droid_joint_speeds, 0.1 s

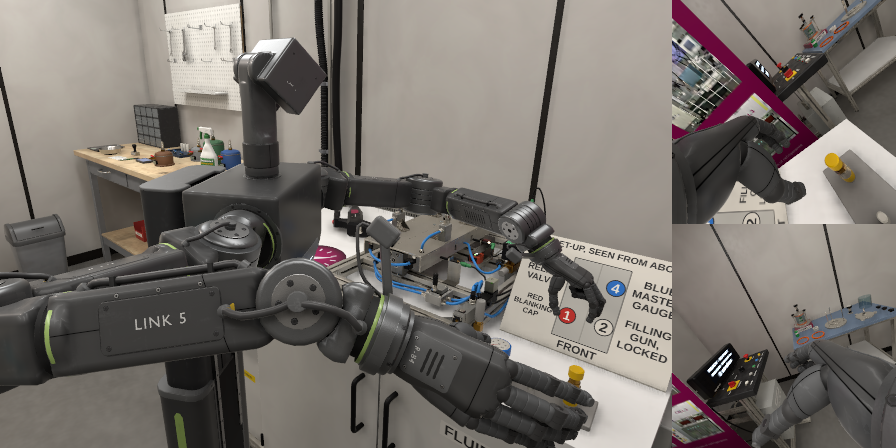R joints 74 113 -61 127 76 -31 103, 454 -411 403, 67 60 -43, 67 -74 0, 81, tips 13 -10 103, 18 89 104, 3 90 105, -11 90 102, -24 88 86. L joints 79 37 -80 88 59 -52 32, 645 103 191, 15 -7 -99, -89 43 -16, 47, tips 12 -10 104, 20 -69 105, 6 -69 105, -9 -33 56, -18 -32 50. Torso joints 773. Base. Camera 370 -769 650, -21 92 -33, 97 23 0

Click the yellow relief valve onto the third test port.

[0.00, 0.01, -0.02, 0.01, -0.03, 0.02, 0.02, 0.00, 0.000, 0.000, 0.000, 0.000, 0.000, 0.000, 0.000, 0.000, 0.000, 0.000, 0.000, 0.000, 0.000, 0.000, 0.000, -0.15, -0.24, -0.02, -0.28, -0.01, 0.18, -0.20, 0.42, 0.000, 0.000, 0.000, 0.000, 0.000, 0.000, 0.000, 0.000, 0.000, 0.000, 0.000, 0.000, 0.000, 0.000, 0.000, 0.006, 0.000, 0.000, 0.00]
